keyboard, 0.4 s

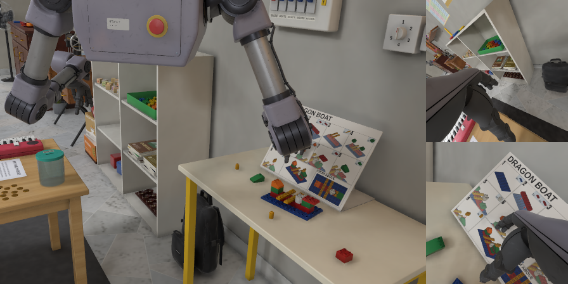R 320 519 1315, 0 100 0, 58 0 82, 93, tips 15 -6 124, 25 100 125, 5 104 125, -11 40 66, -27 38 59. L -497 428 1496, 0 100 0, -10 0 -100, 96, tips 15 12 123, 26 -105 124, 5 -106 125, -16 -106 122, -40 -102 103. Base. Camera 647, 2 34 94, 100 -5 0

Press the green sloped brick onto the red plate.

R> a43 f9 w16 q23 x32 thumb 0 12 0 index -1 -14 0 middle 0 -14 0
